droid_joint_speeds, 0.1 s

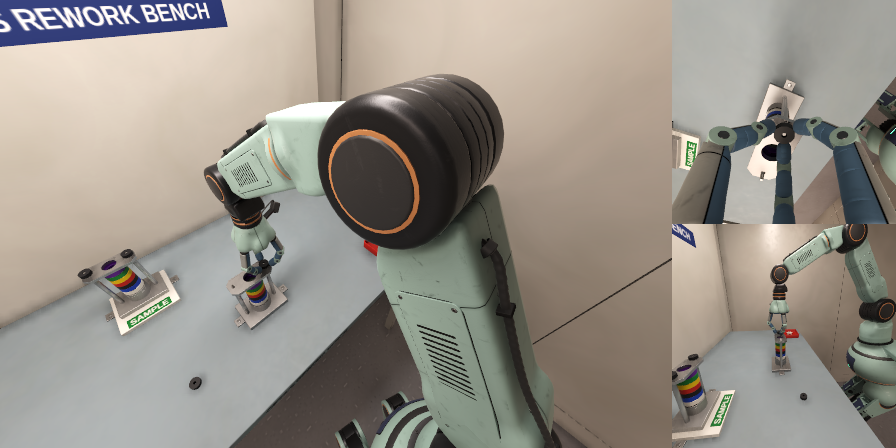R joints -22 19 96 -4 57 -167, 454 183 1018, 1 1 -100, -98 -19 -1, 25, tips 0 -20 146, 18 10 146, -18 10 147. Torso joints 263. Base. Camera 47 175 1515, 64 -31 -70, -43 -90 0

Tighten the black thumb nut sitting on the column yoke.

[0.00, 0.00, 0.00, 0.00, 0.00, 0.40, 0.88, 0.000, 0.020, 0.000, -0.024, -0.013, 0.001, 0.024, -0.013, 0.001, 0.000, 0.000, 0.000, 0.00]
